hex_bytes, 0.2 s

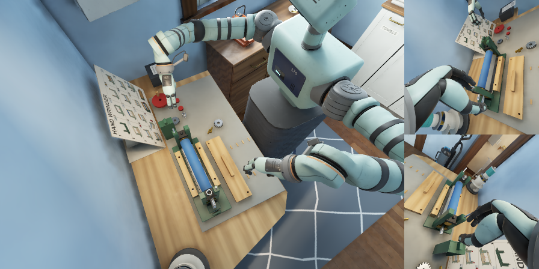R -146 599 457, 0 100 -1, 3 -1 -100, 28, tips 13 19 105, 18 60 105, 3 60 106. L 139 559 155, 0 100 0, 96 0 -27, 41, tips 13 -12 105, 18 -66 106, 3 -65 105. Base. Camera 875, -5 89 45, 100 6 0

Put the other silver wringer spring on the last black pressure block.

80E6B398480A7F087CA458008008008008008008008008008008008008008008007DD800800800800800800800800800800800800
